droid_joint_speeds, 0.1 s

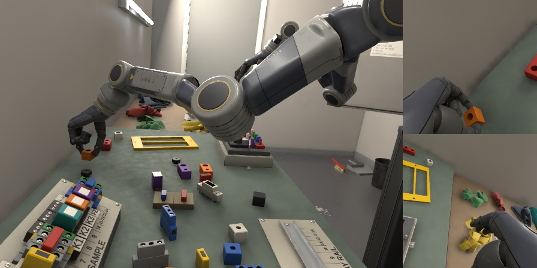R joints 93 52 -60 122 60 -95 7, 382 -371 1074, 0 0 -100, 100 0 0, 96, tips 15 -12 123, 21 106 124, 4 106 125, -13 107 122, -28 104 102. L joints 15 55 -50 48 17 -60 37, 701 176 898, 0 0 -100, -98 -20 0, 11, tips 15 -29 124, 16 -67 125, 6 -43 73, -10 -40 65, -21 -39 59. Torso joints 650. Base. Camera 183 762 1179, 31 -91 -28, -94 -34 8

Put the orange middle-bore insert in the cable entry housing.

[0.00, 0.00, 0.00, 0.00, 0.00, 0.00, 0.00, 0.00, 0.000, 0.000, 0.000, 0.000, 0.000, 0.000, 0.000, 0.000, 0.000, 0.000, 0.000, 0.000, 0.000, 0.000, 0.000, 0.21, -0.32, -0.11, 0.94, 0.12, -0.33, -0.42, 1.00, 0.000, 0.000, 0.000, 0.000, 0.000, 0.000, 0.000, 0.000, 0.000, 0.000, 0.000, 0.000, 0.000, 0.000, 0.000, 0.000, 0.000, 0.000, 0.00]
